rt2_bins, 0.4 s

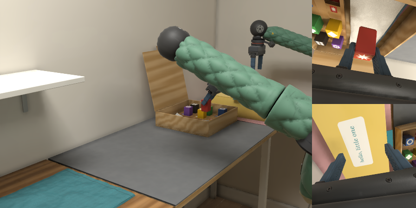R 606 -568 263, 0 0 -100, 0 100 0, 84. L 707 -214 137, 57 0 -82, 0 100 0, 35. Base. Camera -120 1277 564, 59 -77 -25, -80 -60 -1

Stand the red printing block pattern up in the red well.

0 128 128 128 128 128 128 60 123 82 122 129 127 128 192 128 128 128
